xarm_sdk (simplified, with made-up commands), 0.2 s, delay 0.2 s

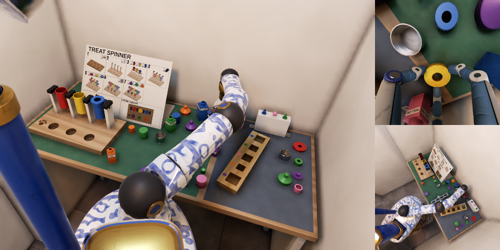R 591 -339 14, 1 0 -100, 100 9 1, 50, tips 0 -33 146, 29 16 146, -29 16 146. Base. Camera -337 -37 838, 75 -12 -66, -11 -99 5
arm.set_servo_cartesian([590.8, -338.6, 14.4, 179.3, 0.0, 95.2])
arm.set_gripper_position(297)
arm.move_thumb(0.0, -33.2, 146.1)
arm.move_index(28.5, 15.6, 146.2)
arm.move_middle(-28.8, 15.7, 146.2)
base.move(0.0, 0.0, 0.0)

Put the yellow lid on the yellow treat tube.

arm.set_servo_cartesian([590.8, -332.1, 68.9, 179.3, -0.1, 95.2])
arm.set_gripper_position(207)
arm.move_thumb(0.0, -27.7, 144.8)
arm.move_index(20.1, 11.2, 143.4)
arm.move_middle(-20.3, 11.4, 143.5)
base.move(-0.2, 0.0, 0.0)
